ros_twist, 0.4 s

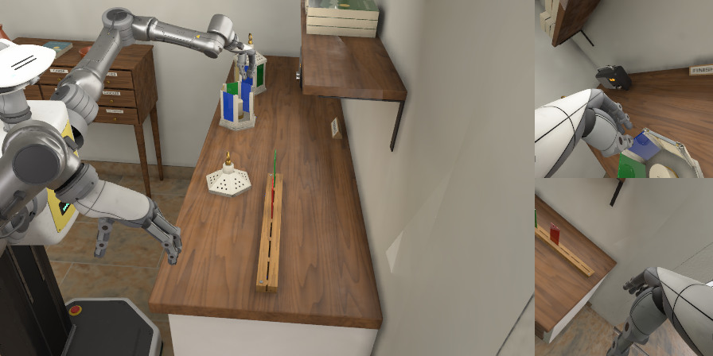R 405 -389 1178, 0 0 -100, 100 0 0, 104, tips 9 -10 133, 25 112 135, 7 113 135, -11 113 131. L 595 648 1078, 5 4 -100, -65 -76 -6, 9, tips 16 -38 134, 26 -63 135, 7 -63 135, -11 -46 62. Base. Camera 583 -923 1703, 6 82 -58, 100 -4 4

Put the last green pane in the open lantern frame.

right_twist: {linear: {x: 0.000, y: 0.000, z: 0.000}, angular: {x: 0.00, y: 0.00, z: 0.00}}
right_gripper: {position: 0.104}
right_thumb: {thumb_x: 0.000, thumb_y: 0.000, thumb_z: 0.000}
right_index: {index_x: 0.000, index_y: 0.000, index_z: 0.000}
right_middle: {middle_x: 0.000, middle_y: 0.000, middle_z: 0.000}
right_ring: {ring_x: 0.000, ring_y: 0.000, ring_z: 0.000}
left_twist: {linear: {x: 0.029, y: -0.170, z: 0.037}, angular: {x: -0.03, y: 0.03, z: -0.41}}
left_gripper: {position: 0.015}
left_thumb: {thumb_x: 0.000, thumb_y: 0.000, thumb_z: 0.000}
left_index: {index_x: -0.003, index_y: 0.002, index_z: 0.000}
left_middle: {middle_x: 0.000, middle_y: 0.000, middle_z: 0.000}
left_ring: {ring_x: 0.000, ring_y: 0.001, ring_z: 0.010}
cmd_vel: {linear: {x: 0.000, y: 0.000}, angular: {z: 0.000}}
